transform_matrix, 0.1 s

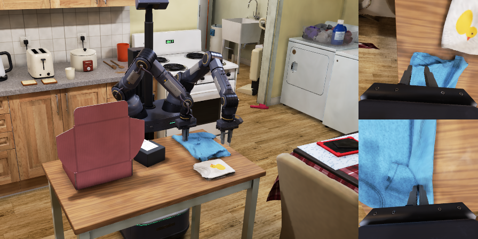R 392 27 23, 0 0 -100, 0 -100 0, 5. L 605 147 76, 0 -1 -100, 0 -100 1, 31. Base. Camera 2046 -980 943, -80 47 -38, 49 87 3
right matrix: 1.000 -0.004 0.000 0.392 -0.004 -1.000 0.004 0.027 0.000 -0.004 -1.000 0.023; gripper: 0.005
left matrix: 1.000 -0.001 -0.003 0.605 -0.001 -1.000 -0.006 0.147 -0.003 0.006 -1.000 0.076; gripper: 0.031
base: 0.000 0.000 0.000

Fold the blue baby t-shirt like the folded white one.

right matrix: 1.000 -0.004 0.000 0.392 -0.004 -1.000 0.004 0.019 0.000 -0.004 -1.000 0.021; gripper: 0.007
